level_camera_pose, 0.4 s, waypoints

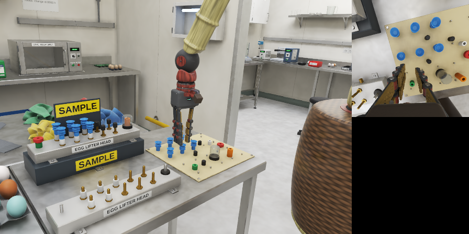R 44 374 919, 0 100 -1, 86 0 51, 27. Base. Camera 1319, 1 31 95, 100 -5 0
R511594480500600499586500551027 B500500500

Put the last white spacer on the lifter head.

R537596512500600499590500543027
